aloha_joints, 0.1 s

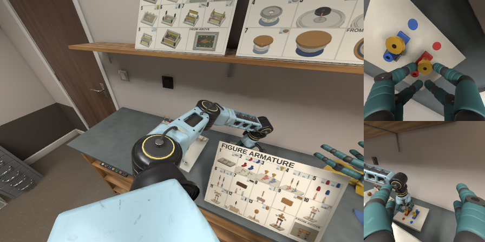R joints 69 -1 -54 42 -53 45 -167, 643 164 337, 21 98 -8, 98 -21 0, 112, tips 19 -66 131, 19 66 131, -19 66 131, -19 -66 131. L joints 79 47 -99 60 -100 73 -158, 566 420 71, 1 19 -98, -100 -9 -3, 27, tips 19 22 130, 19 -21 131, -19 -10 130, -19 8 130. Torso joints 803. Base. Head 72 38. Camera 81 84 655, 23 75 -62, 95 -30 0
[1.371, 0.817, -1.721, 1.046, -1.737, 1.282, -2.752, 0.25, 0.019, 0.022, 0.130, 0.019, -0.021, 0.131, -0.019, -0.010, 0.130, -0.019, 0.008, 0.130, 1.196, -0.022, -0.951, 0.735, -0.924, 0.780, -2.923, 1.00, 0.019, -0.066, 0.131, 0.019, 0.066, 0.131, -0.019, 0.066, 0.131, -0.019, -0.066, 0.131, 0.803, 0.000, 0.000, 0.000, 1.264, 0.668]

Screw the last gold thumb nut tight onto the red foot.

[1.371, 0.817, -1.721, 1.046, -1.737, 1.283, -2.751, 0.36, 0.019, 0.028, 0.130, 0.019, -0.026, 0.131, -0.019, -0.023, 0.130, -0.019, 0.024, 0.131, 1.196, -0.022, -0.952, 0.735, -0.924, 0.780, -2.922, 1.00, 0.019, -0.066, 0.131, 0.019, 0.066, 0.131, -0.019, 0.066, 0.131, -0.019, -0.066, 0.131, 0.803, 0.000, 0.000, 0.000, 1.264, 0.669]
